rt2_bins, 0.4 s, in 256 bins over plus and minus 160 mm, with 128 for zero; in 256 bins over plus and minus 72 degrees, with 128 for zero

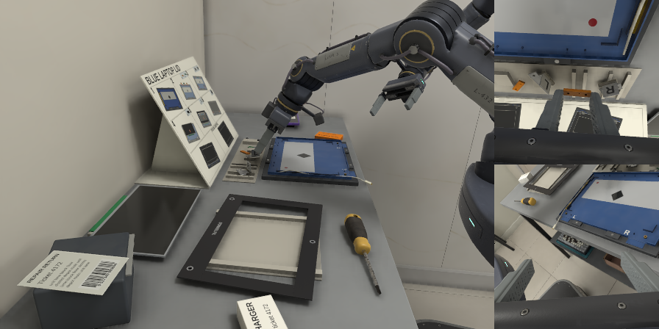R 361 -287 139, 35 78 -52, 74 -57 -35, 110. L 683 -27 67, 50 6 -87, -12 99 0, 33. Base. Camera 427 888 396, 28 -88 -37, -95 -31 1

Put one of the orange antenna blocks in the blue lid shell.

0 128 128 128 128 128 128 0 105 121 117 128 128 132 197 128 128 128
